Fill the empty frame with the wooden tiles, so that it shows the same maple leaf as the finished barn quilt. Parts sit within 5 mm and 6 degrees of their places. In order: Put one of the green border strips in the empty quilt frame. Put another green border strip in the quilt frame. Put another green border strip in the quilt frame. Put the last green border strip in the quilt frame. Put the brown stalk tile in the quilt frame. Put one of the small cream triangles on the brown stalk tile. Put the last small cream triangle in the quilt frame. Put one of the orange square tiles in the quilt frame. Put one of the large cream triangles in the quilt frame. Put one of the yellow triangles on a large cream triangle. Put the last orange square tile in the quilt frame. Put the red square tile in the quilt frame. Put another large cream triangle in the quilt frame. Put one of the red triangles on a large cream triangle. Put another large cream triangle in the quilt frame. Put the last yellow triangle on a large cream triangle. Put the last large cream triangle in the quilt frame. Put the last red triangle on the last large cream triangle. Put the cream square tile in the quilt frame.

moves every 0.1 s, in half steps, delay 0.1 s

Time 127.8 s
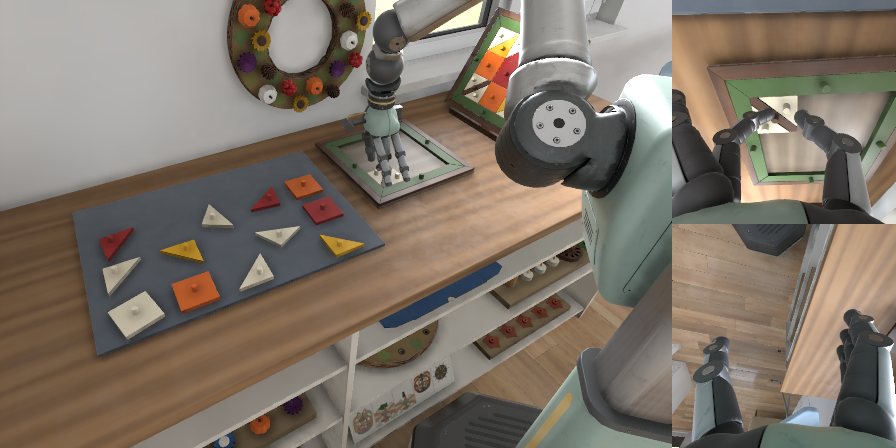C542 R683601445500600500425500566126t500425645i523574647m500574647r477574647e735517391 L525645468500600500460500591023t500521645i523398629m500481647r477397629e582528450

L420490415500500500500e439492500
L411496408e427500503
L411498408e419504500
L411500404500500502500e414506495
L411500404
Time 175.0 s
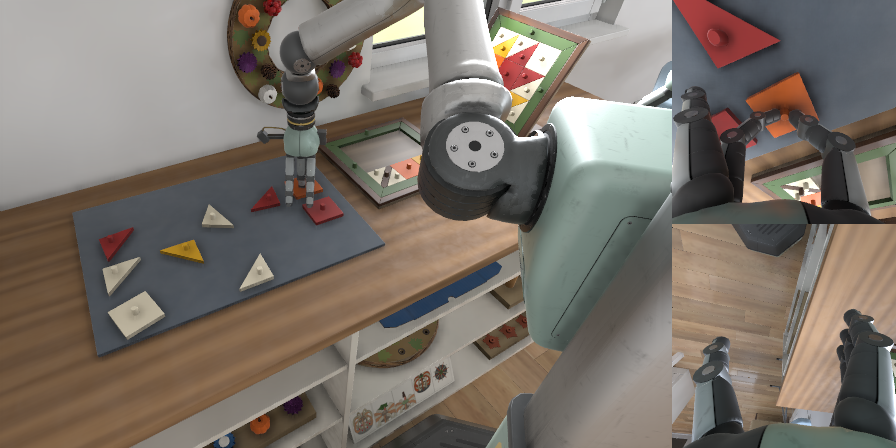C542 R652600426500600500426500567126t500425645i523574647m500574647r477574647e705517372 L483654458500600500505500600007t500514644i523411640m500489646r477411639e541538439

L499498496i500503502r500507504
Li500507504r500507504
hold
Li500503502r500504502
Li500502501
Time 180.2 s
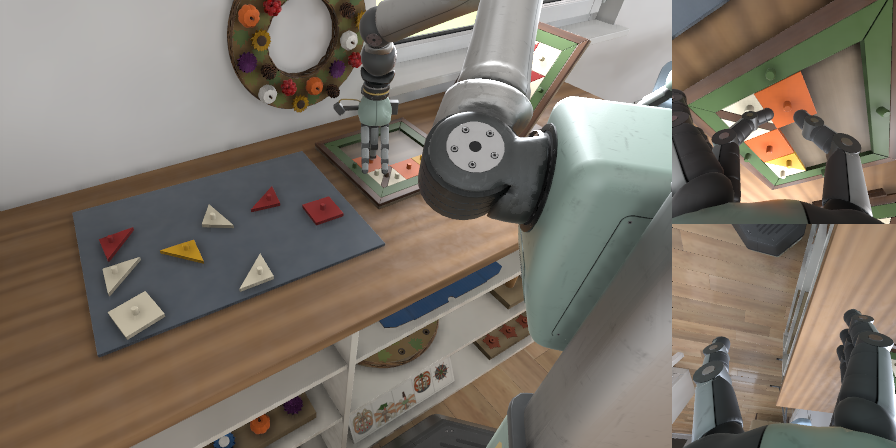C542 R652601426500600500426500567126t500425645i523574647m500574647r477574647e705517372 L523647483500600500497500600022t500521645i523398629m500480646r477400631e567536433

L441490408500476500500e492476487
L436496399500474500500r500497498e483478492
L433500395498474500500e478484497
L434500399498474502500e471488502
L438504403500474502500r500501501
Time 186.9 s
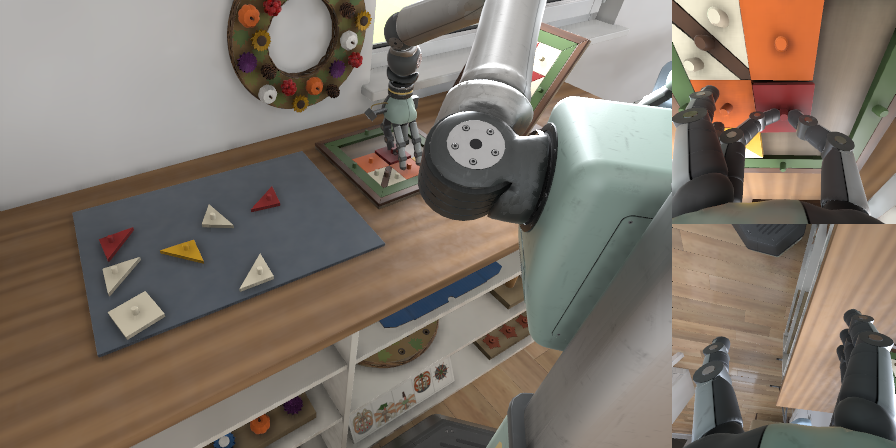C542 R652601426500600500426500567126t500425645i523574647m500574647r477574647e705517372 L539653495500600500454500589007t500513644i523422645m500488646r477419644e570542435

L499502494r500499500
L499502496t500501500m500499500
Lt500501500
Lt500504500m500497500
L500498498t500506500i500492496m500494500r500493496
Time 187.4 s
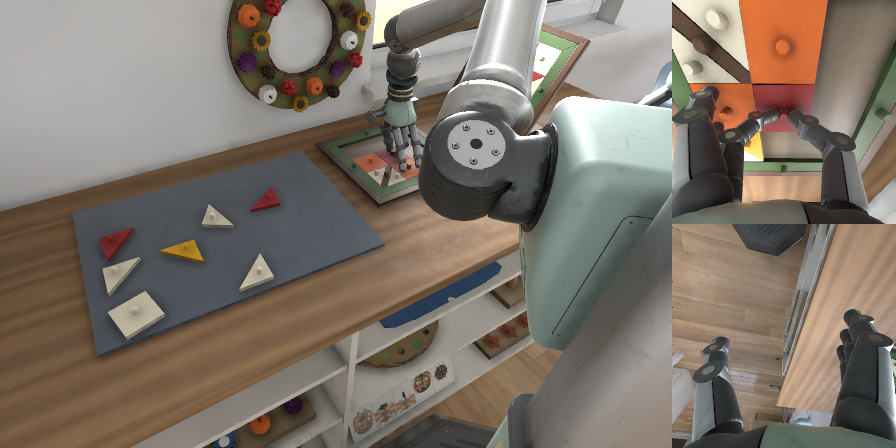C542 R653600426500600500426500567126t500425645i523574647m500574647r477574647e705517372 L539654494500600500454500589010t500515644i523422645m500487646r477418644e570543436

L500494498t500508500i500486492m500493500r500489493
Lt500507501i500486492r500488492
Lt500503500i500487491m500498500r500489492
Lt500500501i500488491r500489491
Lt500499500i500490492m500501500r500491493
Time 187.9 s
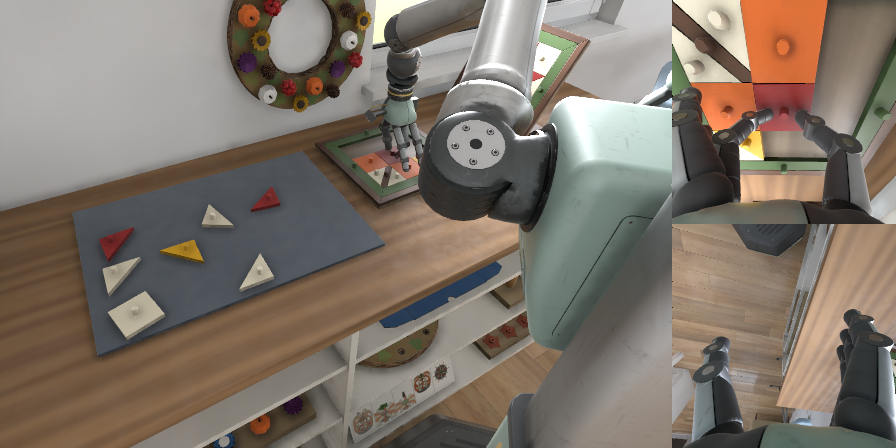C542 R652601426500600500426500567126t500425645i523574647m500574647r477574647e705517372 L539653494500600500454500589024t500522645i523406636m500480646r477406636e570542435

L500496498
L500488498
L499478496i500498499r500499499
L493464489500502500500
L487458478500504500500
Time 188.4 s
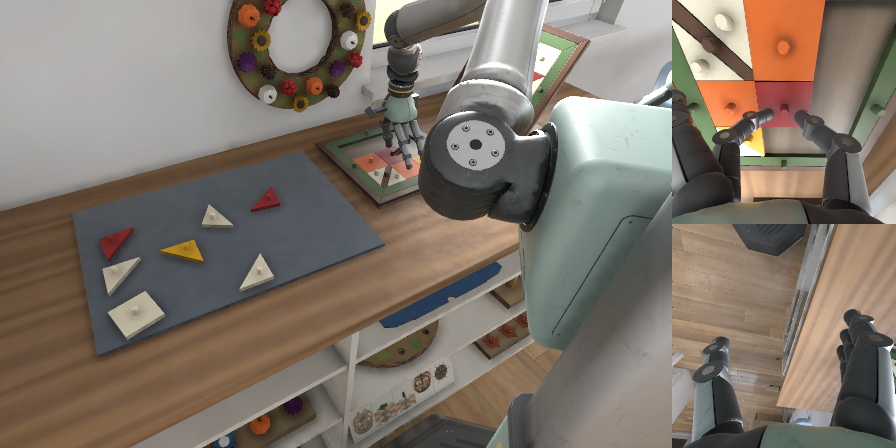C542 R652601426500600500426500567126t500425645i523574647m500574647r477574647e705517372 L539650494500600500454500589023t500521645i523397629m500481646r477398630e570541435

L468466454500506500500
L449478427500510500500
L435490407500512500500
L428496398500514500500e501486490
L424500396500514500500e493488495
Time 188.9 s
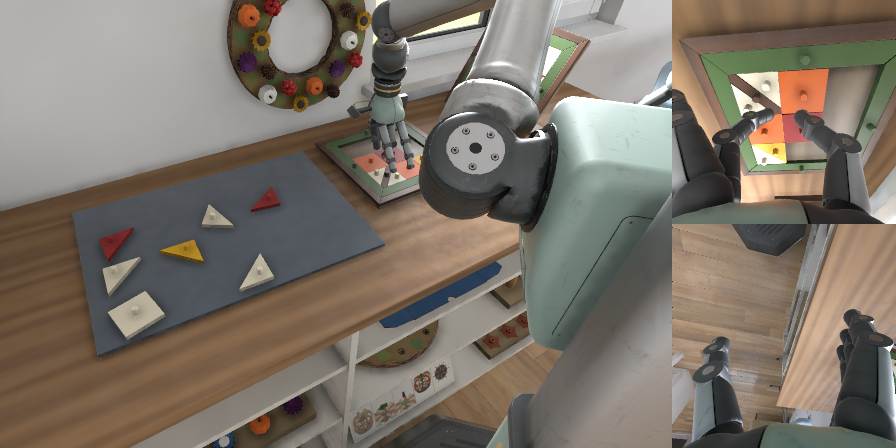C542 R653600426500600500426500567126t500425645i523574647m500574647r477574647e705517372 L527644476500600500462500592023t500521645i523397629m500481646r477398629e573535430

L424500396500514500500e488492500
L425500394500514502500e481496506
L425498392500516502500e470496510
L425498394498516500500e460496515
L424500396498514500500e447498518
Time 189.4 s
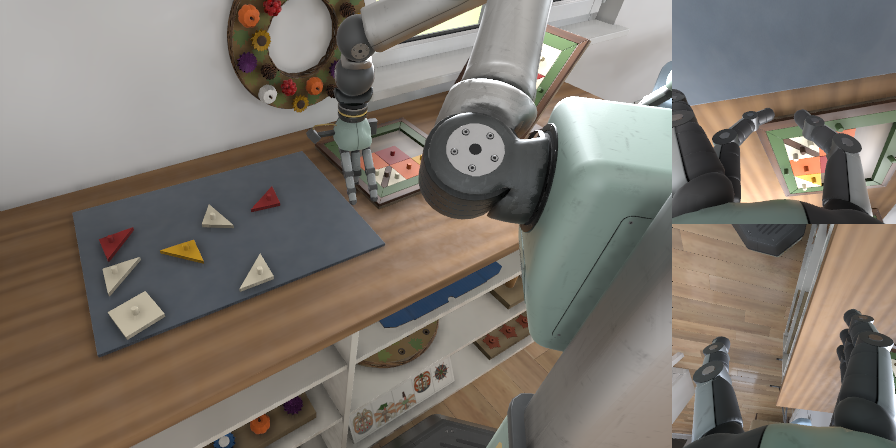C542 R652600426500600500426500567126t500425645i523574647m500574647r477574647e705517372 L508644448500600501475499597023t500521645i523397629m500481646r477398629e569532430

L425500394500514502500e437496516
L425498394500514502500
L425498392500514502500
L425500394500516500500
L424500396500516500500
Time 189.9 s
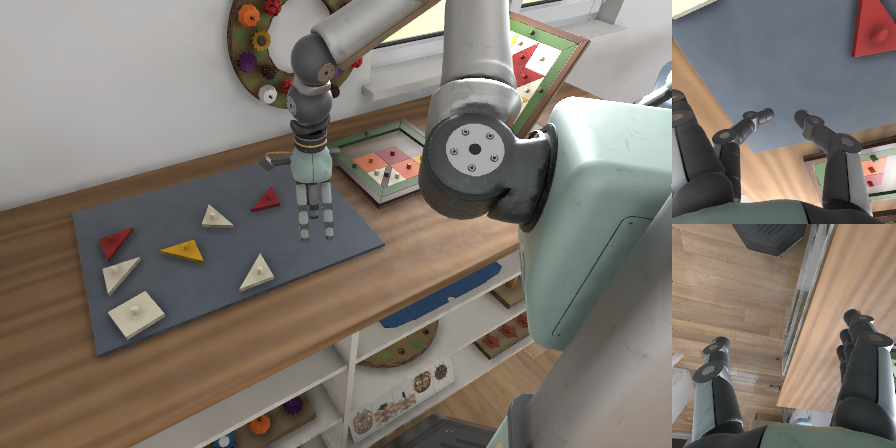C542 R652600426500600500426500567126t500425645i523574647m500574647r477574647e705517372 L488644419500600501488499599023t500521645i523397629m500481646r477398629e550531434

L426502396498514502500e392502496
L432504401498514502500
L439508410500512502500
L454510432500510502500
L468510452
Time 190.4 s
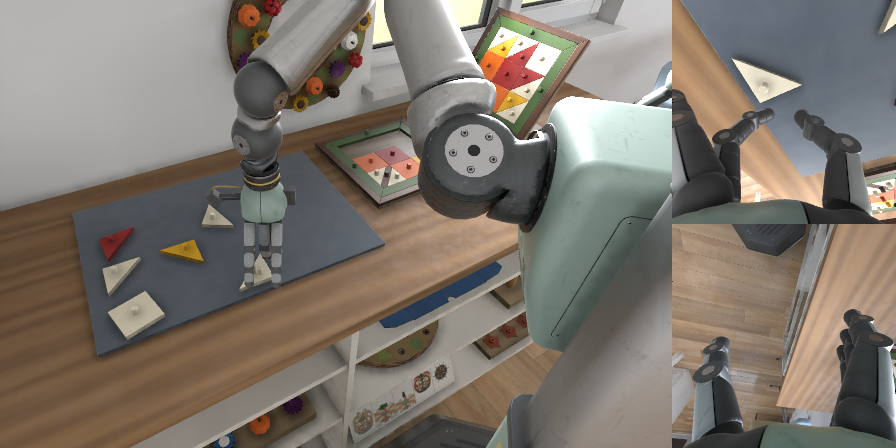C542 R652600426500600500426500567126t500425645i523574647m500574647r477574647e705517372 L470646393500600500500500600023t500521645i523397629m500481646r477398629e519532432

L481506471500504500500
L494504487
L499502494
hold
hold
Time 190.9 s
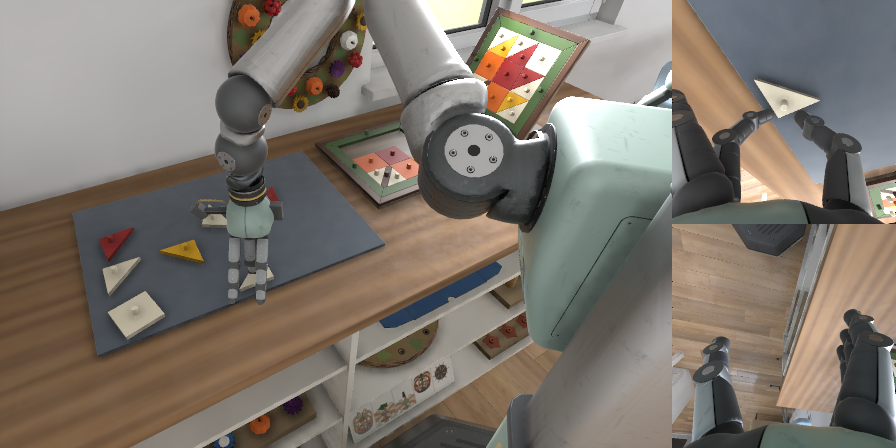C542 R652601426500600500426500567126t500425645i523574647m500574647r477574647e705517372 L466648388501600500503500600023t500521645i523397629m500481646r477398629e510534430

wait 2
L502506498
L502514498
L502520498
L502522498
L500516498500500502500
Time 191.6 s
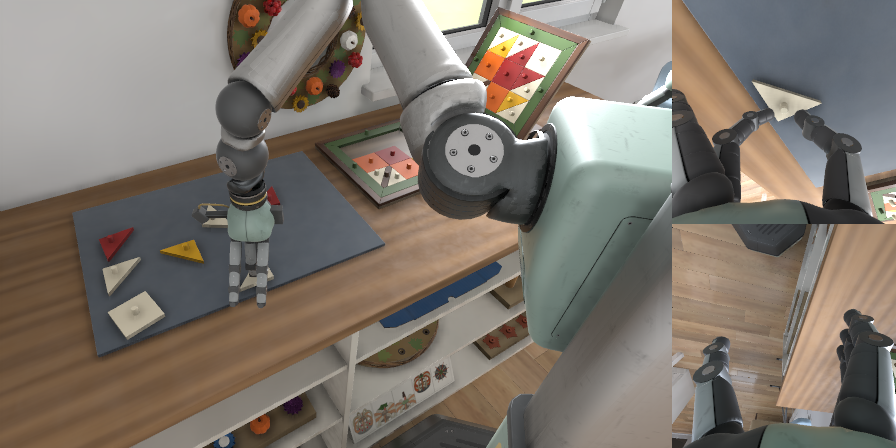C542 R652600426500600500426500567126t500425645i523574647m500574647r477574647e705517372 L466650388501600500503500600023t500521645i523397629m500481646r477398629e508536431

L500510498t500499500m500501500
L502504498t500495500m500504500
L502502498
Lm500504500
Lt500495500m500504500
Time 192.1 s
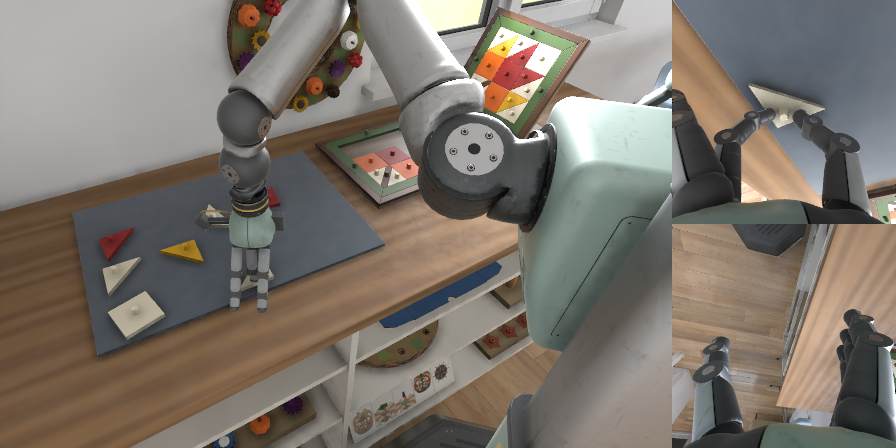C542 R652600426500600500426500567126t500425645i523574647m500574647r477574647e705517372 L466653388500600500503500600019t500519645i523397629m500483646r477398629e507538431

Lm500504500
Lt500495500m500504500
Lt500495500m500502500
Lt500499500m500501500
Lt500497499i500501501m500506498r500501501
Lt500494497i500504503m500511495r500506505
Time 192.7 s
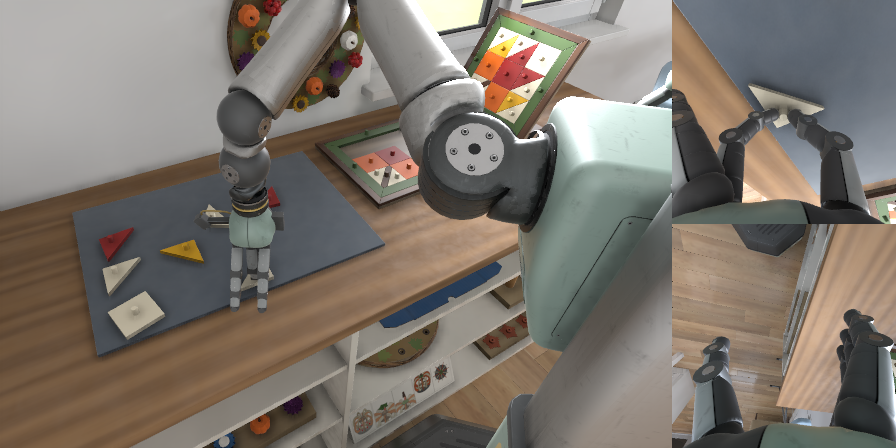C542 R652600426500600500426500567126t500425645i523574647m500574647r477574647e705517372 L466653388500600500503500600009t500514645i523397629m500487647r477398629e507538431

Lt500492496i500507506m500514494
Lr500506505
Lt500492497i500506505r500506505
L502488498i500506505r500506505
L502476498i500507505r500507505
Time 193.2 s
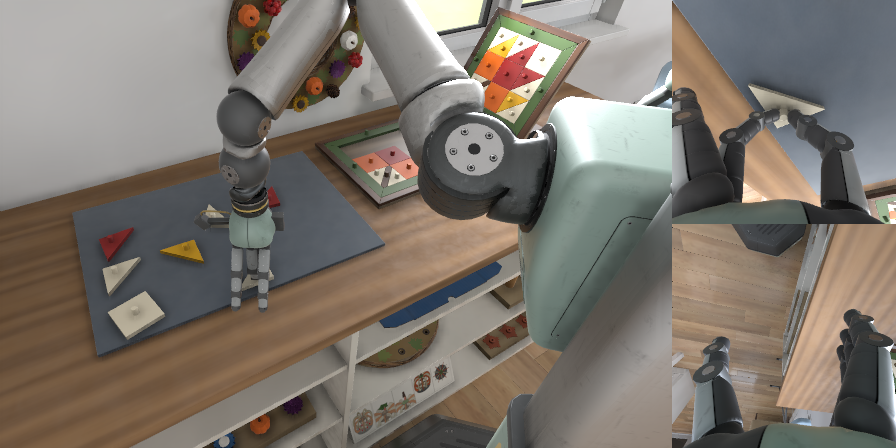C542 R652600426500600500426500567126t500425645i523574647m500574647r477574647e705517372 L466654388500600500503500600007t500513644i523404635m500488646r477404635e507538431

L505464505r500507504
L514458514
L536466537r500505503
L555478561r500507504e593478514
L569488579
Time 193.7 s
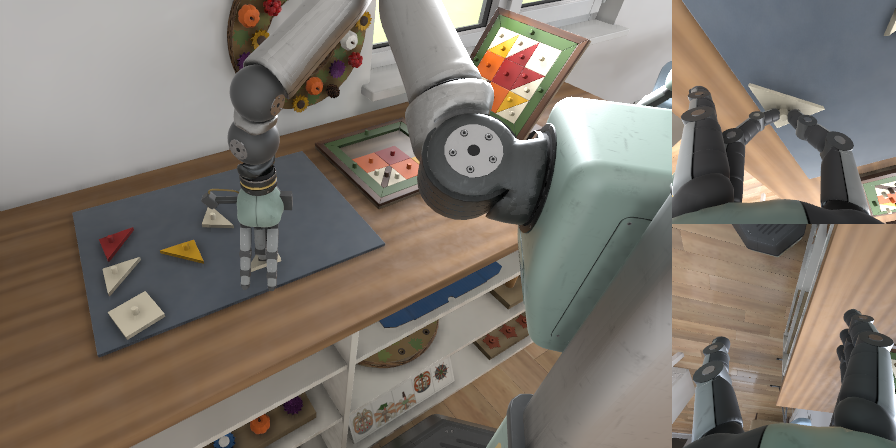C542 R652600426500600500426500567126t500425645i523574647m500574647r477574647e705517372 L471645394500600500503500600007t500513644i523413642m500488646r477413641e517533432

L576494586
L580498589500498498500
L581498589
L580498589r500502501
L579498591e601504481
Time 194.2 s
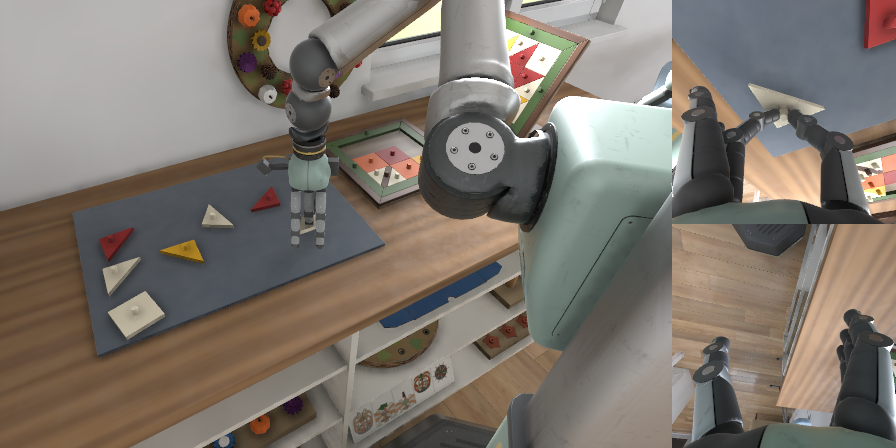C542 R652601426500600500426500567126t500425645i523574647m500574647r477574647e705517372 L491644419500600500502500600007t500513644i523414642m500488646r477419644e548532435

L579498591e590504477
L579498591500498498500e580506476
L577500590e567508478
L575500590e555508481
L576498588e544508483
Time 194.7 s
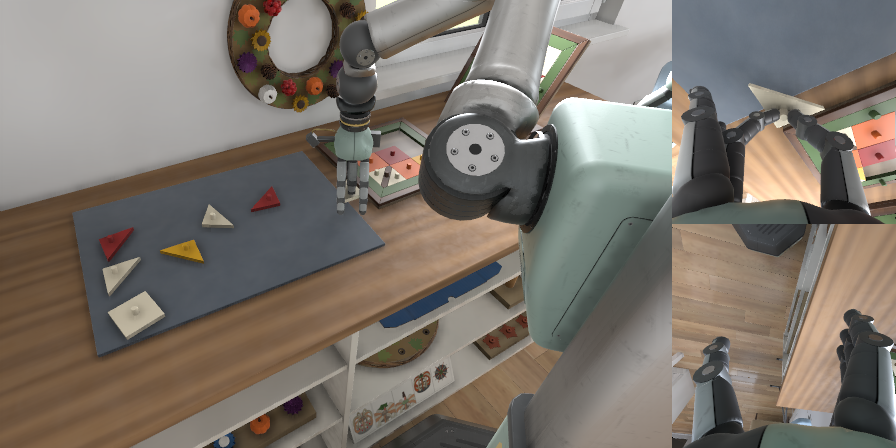C542 R653600426500600500426500567126t500425645i523574647m500574647r477574647e705517372 L512644444500600499501501600007t500513644i523414642m500488646r477420645e572533429

L578498588e536508484
L577498590e528510489
L577498590500498500500e513502494
L577498590
L577498590502498498500
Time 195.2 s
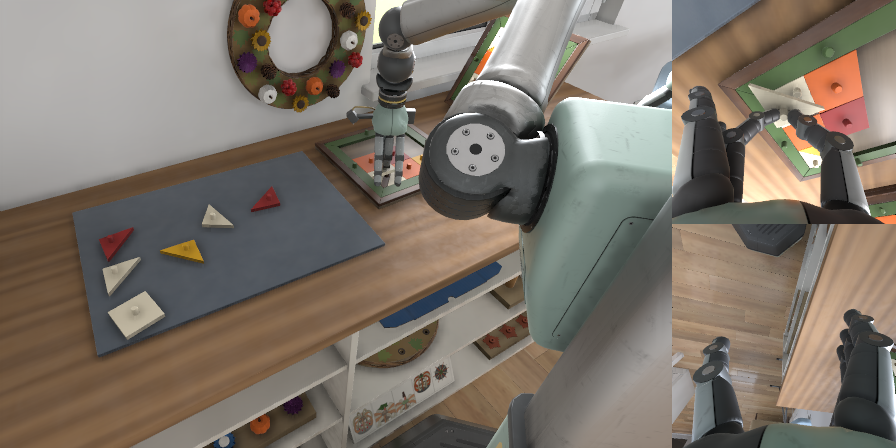C542 R653600426500600500426500567126t500425645i523574647m500574647r477574647e705517372 L533644470499600499501501600007t500513644i523414642m500488646r477420645e581535426

L574500588e490512515
L574500588e481514520
L570502583
L563506575
L547508556
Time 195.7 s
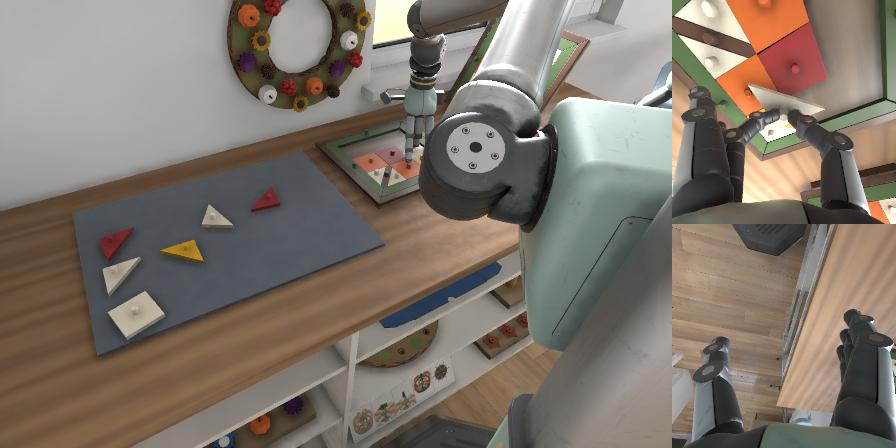C542 R653601426500600500426500567126t500425645i523574647m500574647r477574647e705517372 L553645494499600500500500600007t500513644i523414642m500488646r477420645e579539429

L533510540
L519506523
L509504509
hold
hold
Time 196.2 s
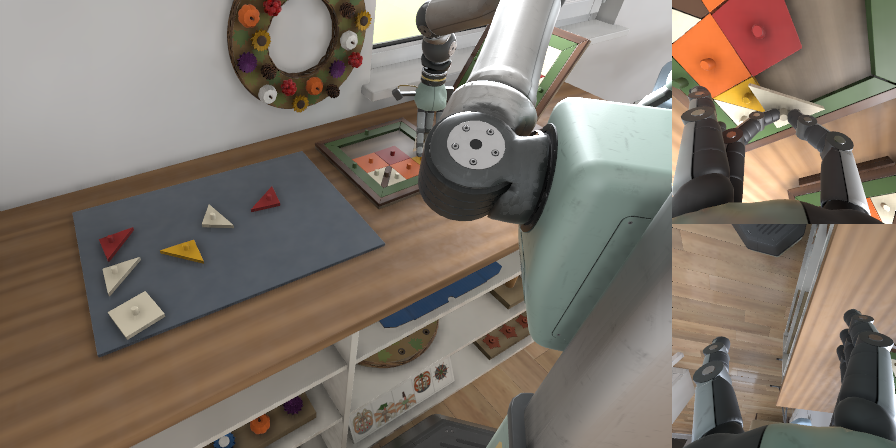C542 R653600426500600500426500567126t500425645i523574647m500574647r477574647e705517371 L559647502500600500500500600007t500513644i523413642m500488646r477421645e576543433

hold
L498498498500498500500
hold
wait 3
L500508498
L498516500
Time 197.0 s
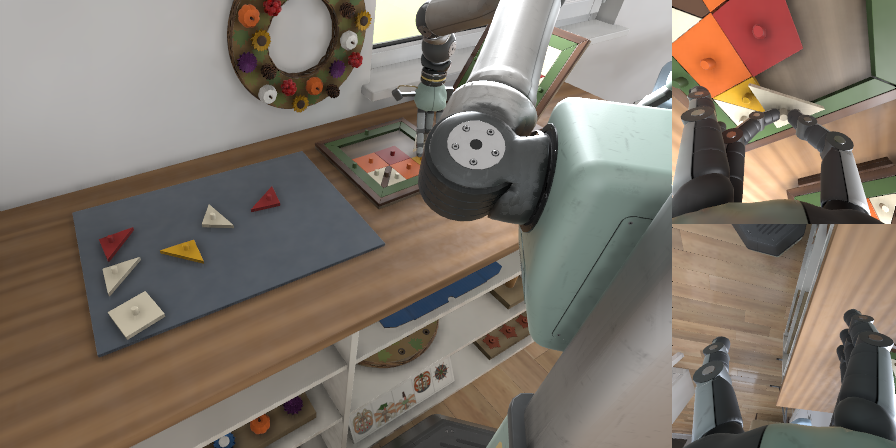C542 R653601426500600500426500567126t500425645i523574647m500574647r477574647e705517371 L559647502500600500499500600007t500513644i523413642m500488646r477421645e575543434

L498520500
L498518498
L500514498
L500510498t500494498i500499499m500510497
L501508496t500498499i500499500m500503499
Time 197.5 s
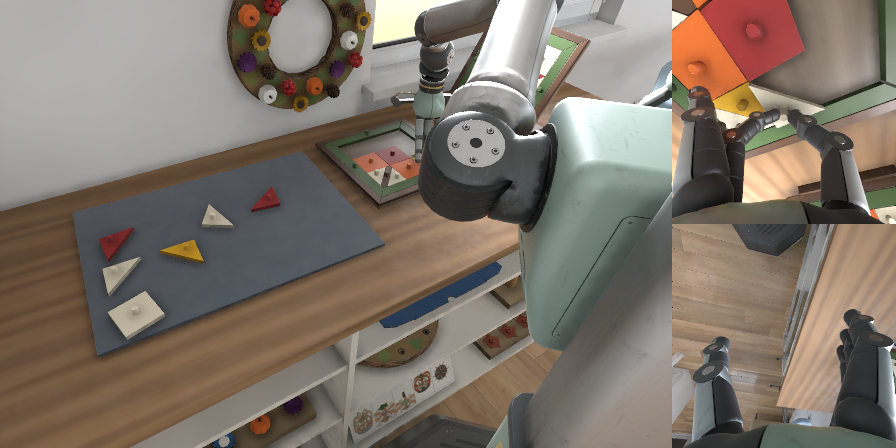C542 R653601426500600500426500567126t500425645i523574647m500574647r477574647e705517371 L559652503500600500499500600007t500513644i523413641m500488646r477421645e575546435

L501506496t500501500m500499500
Li500499499
L498500498t500501500m500499500
Lt500501500
Lt500504500m500497500
L498498498t500507500i500494496m500494500r500492496
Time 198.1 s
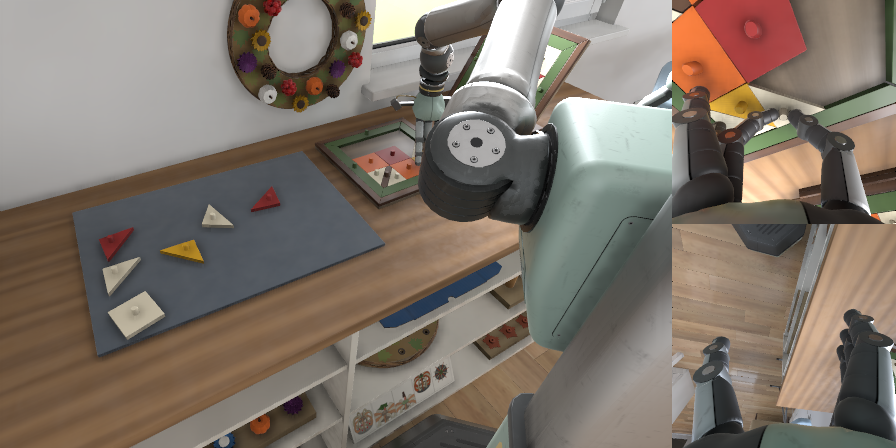C542 R653600426500600500426500567126t500425645i523574647m500574647r477574647e705517371 L559654502500600500499500600010t500514645i523414641m500486647r477421645e576547435

L500496498t500508500i500489493m500493500r500487492
Lt500508500i500488491r500486492
L500496498t500503500i500489492m500498500r500488492
Li500493494r500489492
Lt500499500i500495496m500501500
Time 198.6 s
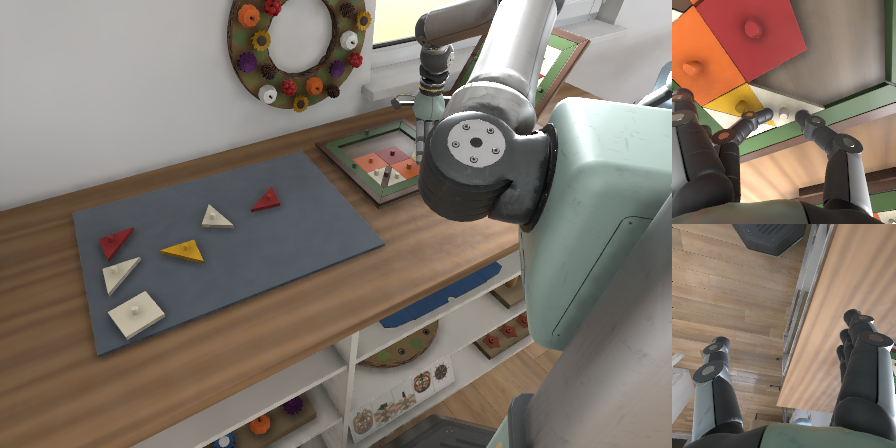C542 R653601426500600500426500567126t500425645i523574647m500574647r477574647e705517371 L559653502500600500499500600025t500522645i523401632m500480647r477405636e576547435

L498496498r500495496
L498488498r500496497
L498478498
L491466493
L479460487500502500500
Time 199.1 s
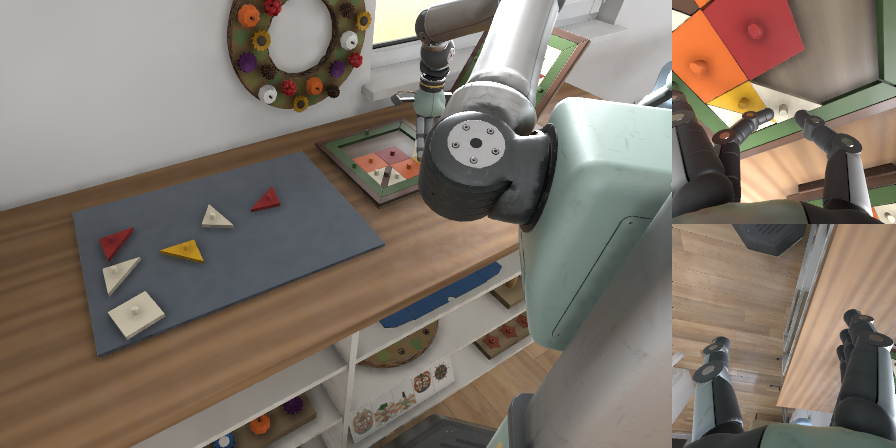C542 R653601426500600500426500567126t500425645i523574647m500574647r477574647e705517371 L559650502500600500499500600023t500522645i523397629m500481646r477398630e576546434

L451466472500506500500
L423478456500510500500
L402488447500512500500
L392496442500512500500
L387500437500512500500
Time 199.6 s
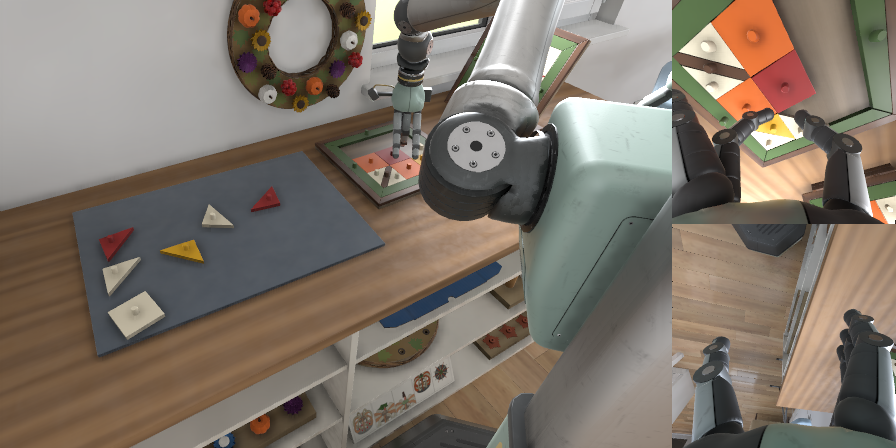C542 R653600426500600500426500567126t500425645i523574647m500574647r477574647e705517371 L541644492500600500507500600023t500521645i523398629m500481646r477398629e575540432

L387500437500512500500
L389500440500514500500
L385500439500514502500
L389500440500512502500
L389498438500512500500
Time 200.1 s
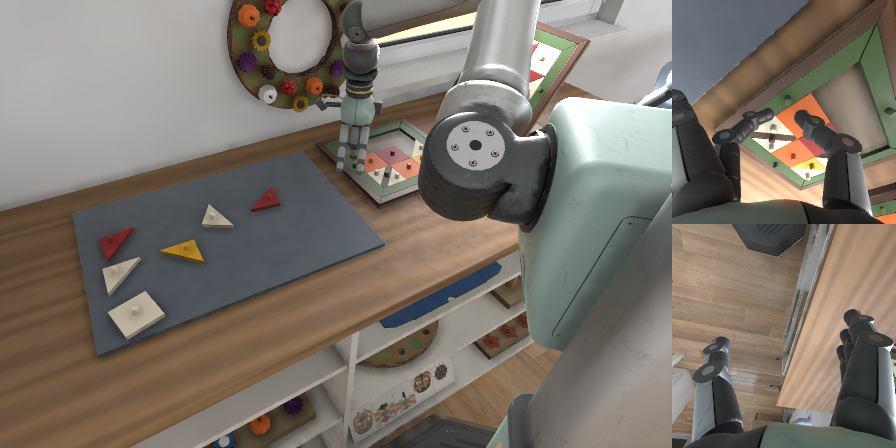C542 R652600426500600500426500567126t500425645i523574647m500574647r477574647e705517372 L511644475500600500519500598023t500521645i523398629m500481646r477398629e567540435

L389498438500512500500e431502520
L389498440500514502500e425504517
L387498437500514502500
L391498440500512500500
L391498440500512500500
